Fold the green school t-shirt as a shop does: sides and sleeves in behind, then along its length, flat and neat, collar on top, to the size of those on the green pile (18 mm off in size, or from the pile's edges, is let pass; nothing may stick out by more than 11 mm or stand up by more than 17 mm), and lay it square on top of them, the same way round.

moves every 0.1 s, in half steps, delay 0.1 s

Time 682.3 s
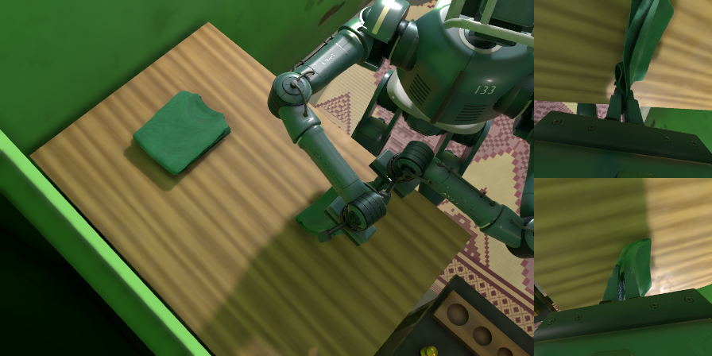C566 R550787342488598512431483570008e518727400 L579787371488598512431483570007e648748325

R477462507493504493500 L481462503491504493500
R475464502491506491500e479482529 L483464495491506493500
R474466496491508491500 L481466489491508491500e468458513
R471464491489510492500e490494513 L480466483491510491500e474446512
R467466491489512492500e484492524 L479466477489512492500e478440513
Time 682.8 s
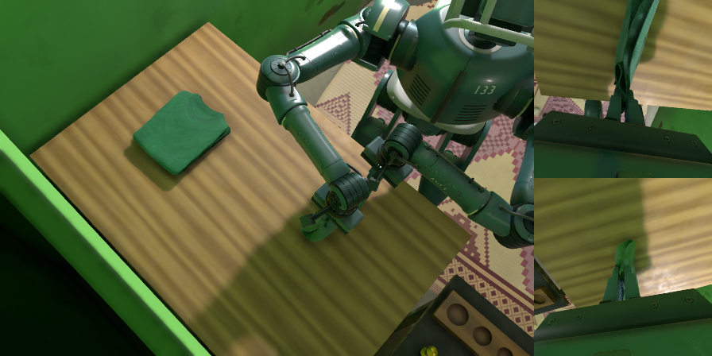C566 R544777343496600505433493574008e512723408 L574777371495600505433493574007e638738329

R463468488487514490500 L476468470489514492500e479448515
R462470484487516490500 L475470468489516492500e479452517
R462474482489518492500 L477476466489516490500e481450519
R464478482489518492500 L477478464487516492500e483456520
R466482483487516492500 L479482462487518494500e485462518
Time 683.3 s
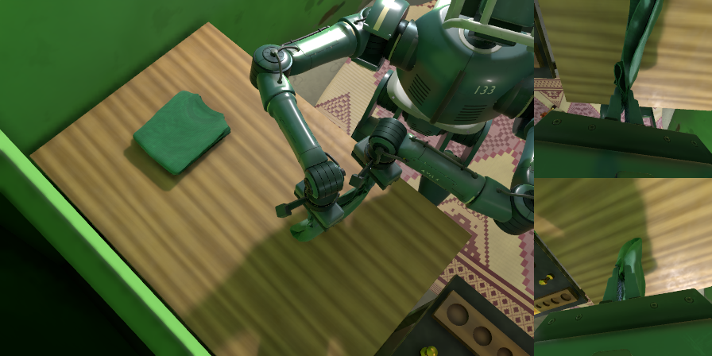C566 R534768340503600495443506582008e509722413 L568769363503600496443505582007e632724333

R471486481489516494500 L481486463489516494500e489464517
R482490487492510497500 L490490474492510497500e494474511
Le497492504
L500500500500500500500
hold
